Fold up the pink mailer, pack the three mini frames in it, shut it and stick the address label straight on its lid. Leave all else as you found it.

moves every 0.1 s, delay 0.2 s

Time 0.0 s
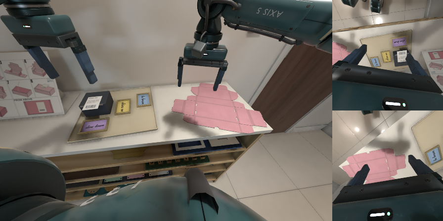C543 R525559339500600499402500521110e583514292 L438541320500600500402500522110e384498270 E513544

hold
B501498501
B503494502
B505488504
B508482505
B511476507
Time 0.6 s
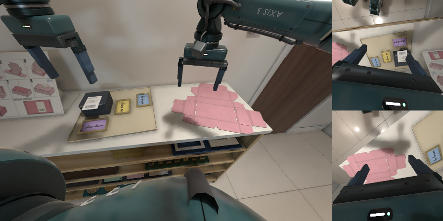C543 R525559339500600499402500521110e583514292 L438541320500600500402500522110e384498270 E513544

B513471509
B515467510
B516465510
B516464511
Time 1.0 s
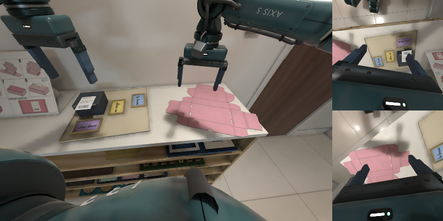C543 R525559339500600499402500521110e581514291 L438541320500600500402500522110e383498270 E513544

B516464511
B516464511
B515466510
B514469510
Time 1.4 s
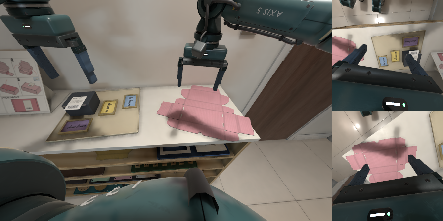C543 R525559339500600499402500521110e581514291 L438540320500600500402500522110e382498270 E513544

B512474508
B510479507
B507484505
B504490503
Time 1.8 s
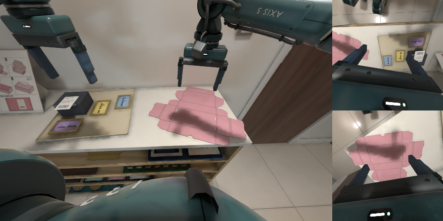C543 R525559339500600499402500521110e582514292 L438540320500600500402500522110e383498270 E513544

hold
hold
B500500500
E491500
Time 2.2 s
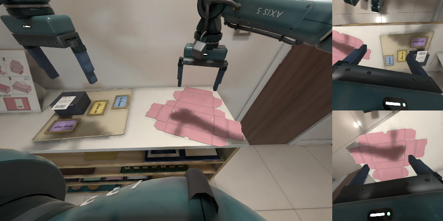C543 R525559339500600499402500521110e583514292 L438540320500600500402500522110e384498270 E513544

E472499
E453497
E448497
E462498
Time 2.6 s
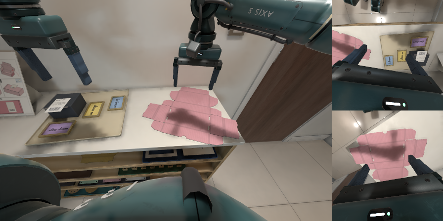C543 R519559341500600499401500515110e579515297 L433541317500600500401500516110e382498263 E509544

hold
hold
hold
hold
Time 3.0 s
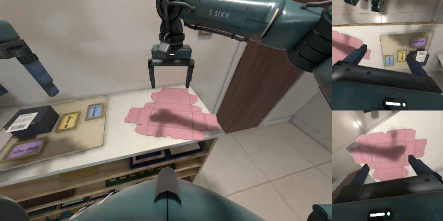C543 R502560342500600499400500500110e568515308 L421541305500600500400500500110e379498244 E500543

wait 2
R501505497500508500490
R503511494501516501480
R504517491501523501500
R504519490501528501482
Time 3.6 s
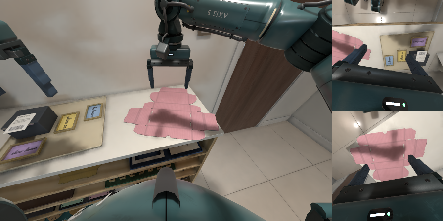C543 R502560342500600499400500503107e568515309 L420541305500600500400500500110e379498244 E500543

R504521489501531501500
R505522489501532501489
R506522489502532502500
R506522488502533502489e511500497
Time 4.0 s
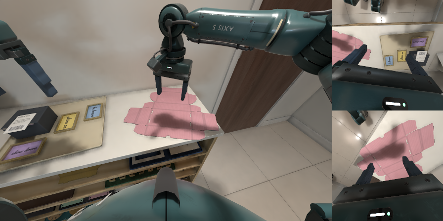C543 R503568338499600501409499541080e573516308 L420541305500600500400500500110e379498244 E500543

R505522488501533501500e508498497
R505522488501533501489
R505522488501533501500
R506522488501533502489
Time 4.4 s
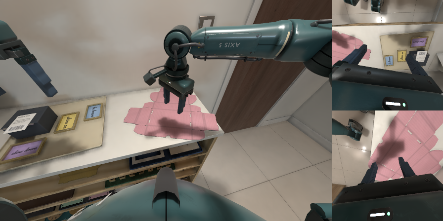C543 R506577333499600504437496578060e578517307 L420541305500600500400500500110e379498244 E500543

R506521489502532502500
R505520490501530501500
R504517491501525501500
R503514492501520501500e499500500
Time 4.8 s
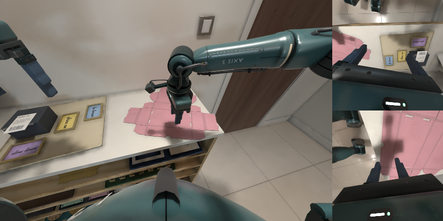C543 R508587328499600507480493598040e580518307 L420541305500600500400500500110e379498244 E500543

R502508495500512500500e499499500
R500503499500504500500e499498500
hold
R500500500
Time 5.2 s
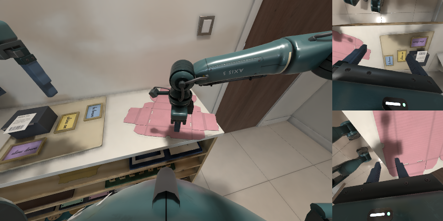C543 R509592325501600508509492599040e580518307 L420541305500600500400500500110e379498244 E500543

R500499500500500500500
L500500500500499499500
L498501500500497498500
L496503500499493497500
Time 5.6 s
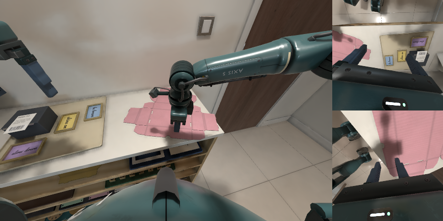C543 R509593325501600508509492599040e580518307 L420541305500600500400500500110e379498244 E500543

L495505500499489495500
L494507500498486492500
L492508500497483490500
L491511501496479488500
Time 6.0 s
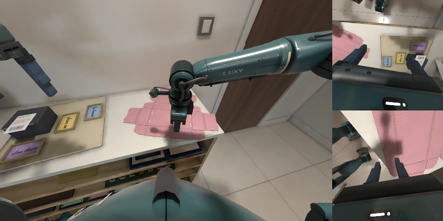C543 R509593325501600508509492599040e580518307 L419542305505600499401505491110e377501243 E500543

L492513501495476486500e488523492
L493515502493474484500
L494517504491472483500
R500500500 L496519506488470481500
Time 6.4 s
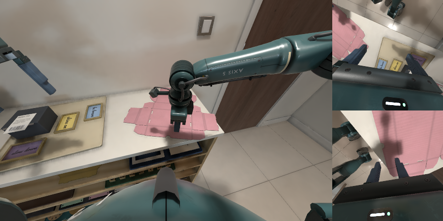C543 R509593325501600508509492599040e580518307 L415547305525597498412522457110e372509240 E500543

L498520509486469479500e489536497
L502520513484468477500e490541498
L506521518482467475500e492545502
L510522521478468474500e494546507
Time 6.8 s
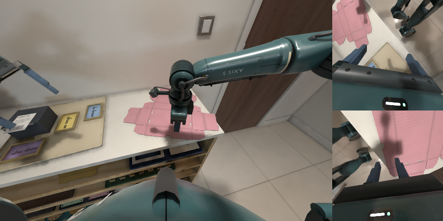C543 R509592325501600508509492599040e580518307 L414554308554584499448532420110e367523238 E500543

L516522525474471473500e497549513
L523522528470473473500e502549519
L531522530466477473500e506546523
L538522531463481474500e511544529
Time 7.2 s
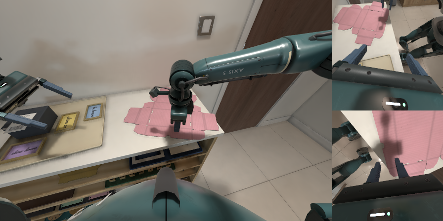C543 R509592325501600508509492599040e580518307 L419563318581558505498510401110e365543241 E500543

L547521532460485476500e516542535
L556520531457489478500e520537539
L564517529455493482500e524531543
L571514526454497486500e529525546
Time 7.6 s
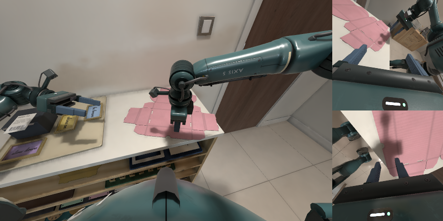C543 R509593325501600508509492599040e580517307 L436572331596527503516453414110e369562254 E500543

L577512521454501490500e534519548
L582511515455504494500e537512548
L583511508456506500500e539504548
L581512501459508507500e542497546
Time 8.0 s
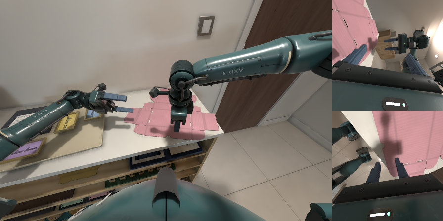C543 R509592325501600508509492599040e580518307 L466578342600507493504407463110e381574273 E500543

L575516492465512514500e545489546
L562521485473516521500e546480543
L546526483481518529500
L529527484487518535500
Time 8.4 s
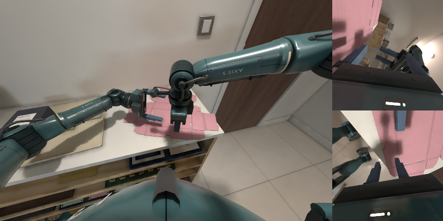C543 R509592325501600508509492599040e580517307 L499584341596511474516403517110e399573294 E500543

L515525488492516538500
L504521495496513539500
L495515503499509540500e545458517
L488509510503505539500e542457512
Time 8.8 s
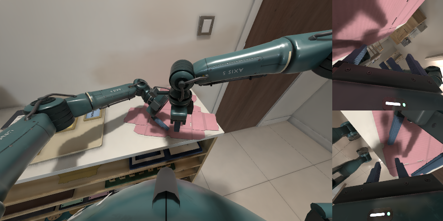C543 R509592325501600508509492599040e580517307 L510595336571547448565427523110e419560308 E500543

L484502518509502535500
L482497524514502530500
L480493530518503523500
L480491533521506517500e516469498
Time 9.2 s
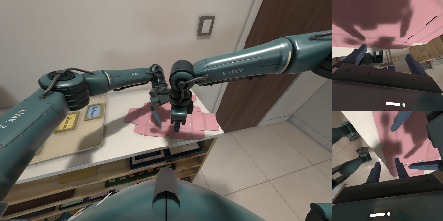C543 R509592325501600508509492599040e580517307 L505598341534579449594470516110e436544314 E500543

L480489534521508512500e512471498
L483488533519509509500
L485488529516508507500
L488489523513508506500
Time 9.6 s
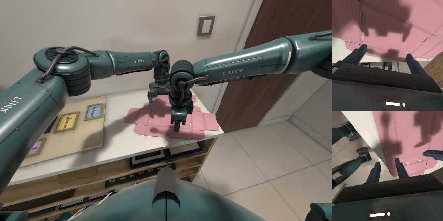C543 R509592325501600508509492599040e580518307 L496594354509595472600491502110e444531313 E500543

L491491517510506504500
L495495510506504503500
L497498505
hold
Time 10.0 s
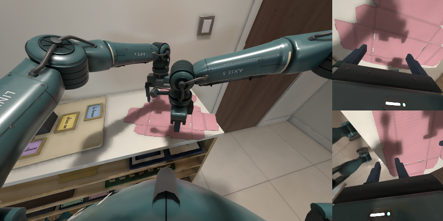C543 R509593325501600508509492599040e580518307 L492590363500599488600499491110e445526312 E500543

L500500500
hold
L501500500500500500486
R501502498501500500500 L501508501
R501505495503500500500 L501520502500500500478
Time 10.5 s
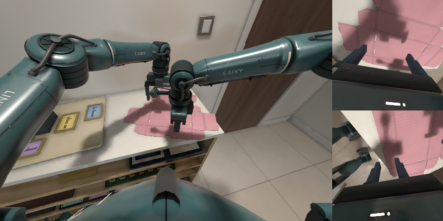C543 R509593325501600508509492599040e580518307 L491589364499599489600500490110e446526312 E500543

R501508492505500499500 L500531503
R501510490506500499500 L500537504
R502512488506500500500 L500535504
R503513488506500500500 L501529502500501500500
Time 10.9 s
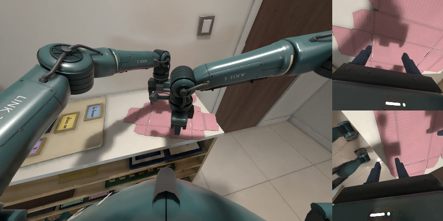C543 R510595322502599513509487599040e580517306 L491598365499599489600500490085e447530313 E500543

R502512488507500499500 L501521501
R502512487507500499500 L500514500
R502512488507501499500 L501508494501501500500
R503513489506501499500 L503507485500502500500e490491500
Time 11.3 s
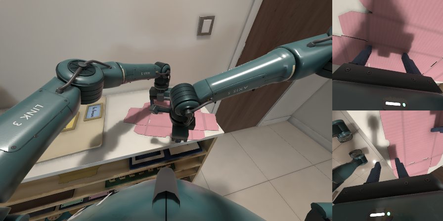C543 R511600317502597523509477597040e579517307 L492609366499599489599500489085e449538314 E500543

R502512489506500499500 L507507471499504500500
R502511488507500500500 L509507461499506501500
R501510490506500500500 L509507460498506501500
R501508492504500500500 L507507466498505501500
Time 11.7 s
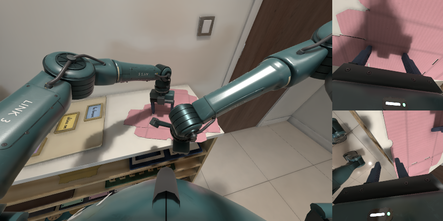C543 R512605312503595532509468594040e576518308 L493609359499600491599500486085e445534314 E500543

R501506495503500500500 L504507477
L502507487497502501500
hold
hold
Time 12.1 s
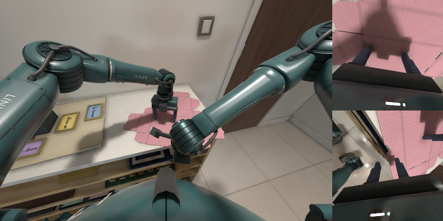C543 R512608309503593538510462592040e572520310 L496610349499600492598500482085e441529313 E500543

hold
hold
R501500501
R501500502500500499500
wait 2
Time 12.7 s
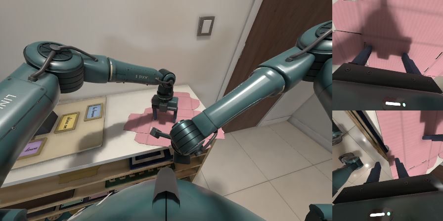C543 R512608309503593538510462592040e572520310 L496610349499600491598500481085e441529313 E500543

hold
R501509509 L500510495
R502517518 L500513495
R503516518 L500514495
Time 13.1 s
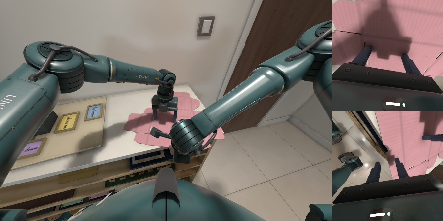C543 R512608309504593538509462592040e572520310 L496610349499600491598500481085e441529313 E500543

R502509513e502503500
R501503510e502498499
R501499510
R501496508
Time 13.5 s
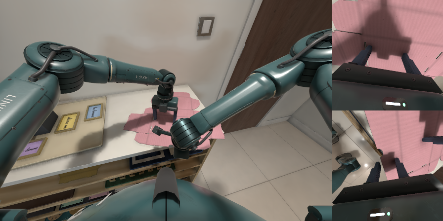C542 R513613316504593538509462592040e573523311 L496610350499600492598500481085e441529313 E500543

R500492505500499501500
R500488506499499502500
R501486507498498504500
R501485509496497508500
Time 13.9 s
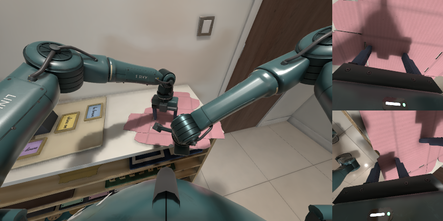C542 R513612317503593537509463592042e575521310 L496609350499600492598500481085e441529313 E500543

R501485511494496513500 L500514495
R501486514492496517500
R502487516492496519500
R503489519492496520500
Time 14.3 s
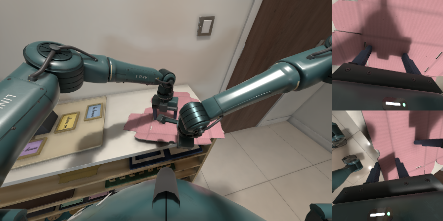C542 R513606319492595530509470595042e585520306 L496609350499600492598500482085e441529313 E500543

R503491521493496519500
R504495523493497518500e526517485
R504499524494498516500
R504502525497500510500
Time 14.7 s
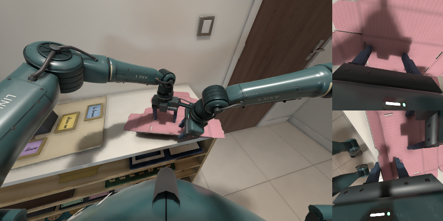C542 R514602325465592517509485598041e602526298 L496609350499600492598500482085e441529313 E500543

R503505525
R503511526
R503516522
R502517517
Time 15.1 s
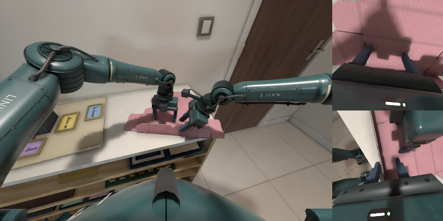C542 R515602334451586511510493599041e606532296 L496610350499600492598500482085e441529314 E500543

R502516512
R502516511 L500514495497502501500
R502514508
R501508498
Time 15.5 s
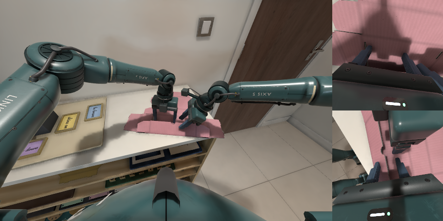C542 R515605339450586510509494599043e605535299 L496610350499600492598500482085e441530314 E500543

R499502486502501498488
R498503475498500499500e503493496
R497505471495500500478
R497506479496500500500
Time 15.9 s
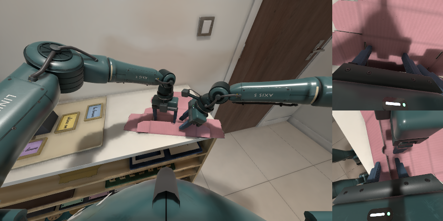C542 R515605336450586511510493599039e606534297 L496610350499600492598500482085e441529313 E500543

R498506488498500500478
R499504494
R500503498500500500500
hold
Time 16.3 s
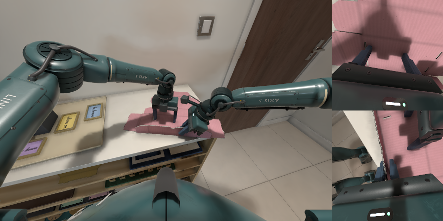C542 R514606327451587506510498600008e607533296 L496609350499600492598500482085e441529313 E500543

hold
R501502500
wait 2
L499500495
L497485496498501499494
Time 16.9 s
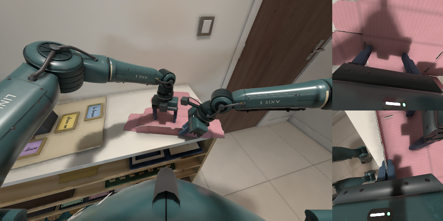C543 R514606326451587507509497600003e607533296 L496609350499600492598500482085e441529313 E500543

L491469501499498494500
L483459507500494489490
R499497499499500501500 L474460512500491483500e448485488
R499491498498499502500 L467464514499489477493e438495484
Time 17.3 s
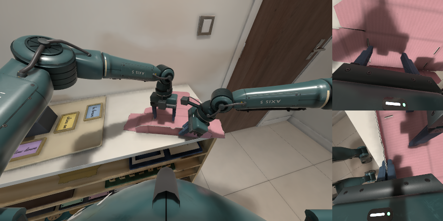C543 R514606325451587506509498600003e607533295 L495603348502600490598496483079e437526312 E500543

R497481496498499504500 L462468516499487473500
R496474494497499505500 L460472516499486471496
R496470492496498505500 L462478513497486469500
R495469492496498506500 L465486509494488468497
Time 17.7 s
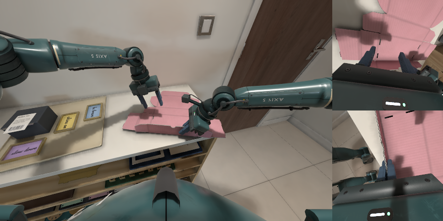C543 R514602325448585504509500600003e608533294 L482587354534594493594466497066e412523305 E500543

R494469491496498506500 L469494505491490468500
R494469491496498505500e505492494 L472500502489492467497
R495469491495499505500 L475503500489493467500
R494470491495499505500 L476505500490494469500
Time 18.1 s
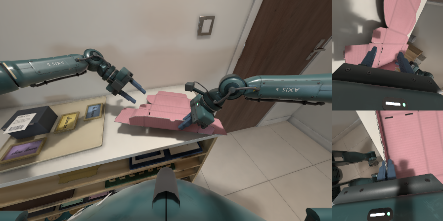C543 R512589321442581499506506600003e611531291 L467580358573569497568429516059e391536295 E500543

R495474491496499505500 L480504500491495473500
R496479493497499504500 L484503500493496479500
R497487495 L490502500496498488500
R498495497499500501500
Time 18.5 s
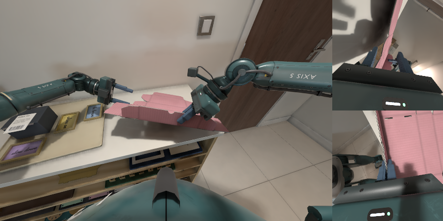C543 R510577317437577493504513599003e612528289 L457581358595530498530410532056e385551288 E500543

hold
L501500500500500500500
R500500500
hold
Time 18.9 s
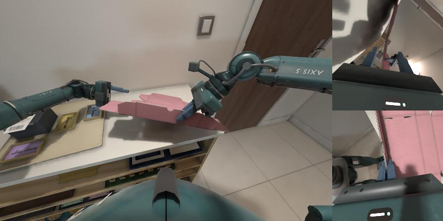C543 R509574316435575491504514599003e612528289 L454581358598520499519408535056e385555287 E500543

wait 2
L515503499498508498491
L530505499496515495479
L541507498496515495500e537509530
L541507497497510497477e530506522
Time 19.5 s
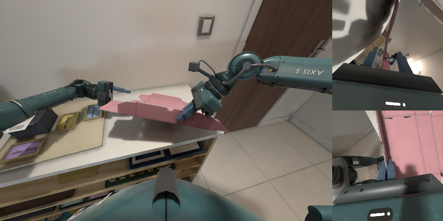C543 R509573316435576491504514599003e613528289 L458582358598518491520409536049e387556290 E500543

L534505497499506498500
L526505498500502499489
L519504498
L515503498500500500485
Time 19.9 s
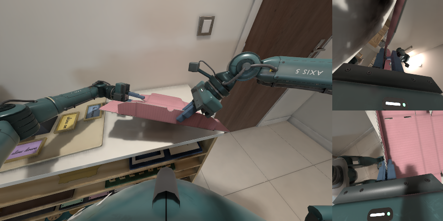C543 R509574316435575491504514599003e612528289 L473585357597513478520409536017e400559300 E500543

L509501499
hold
L501500500
hold
